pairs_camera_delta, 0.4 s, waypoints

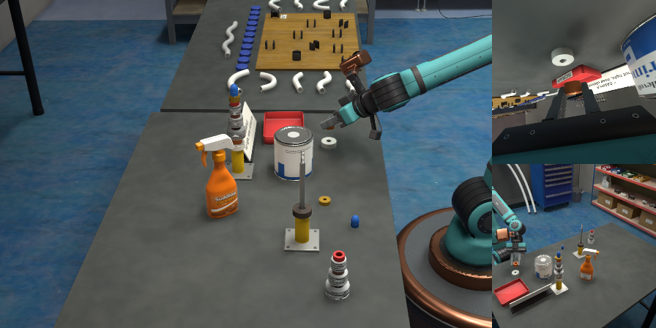R 229 -116 1853, -60 29 75, -62 43 -66, 28. Camera 967, -4 -85 -53

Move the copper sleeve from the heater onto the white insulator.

position x=+3 y=+15 z=+22 rotation rx=+0.0 ry=+1.9 rz=+1.1 grip=-10
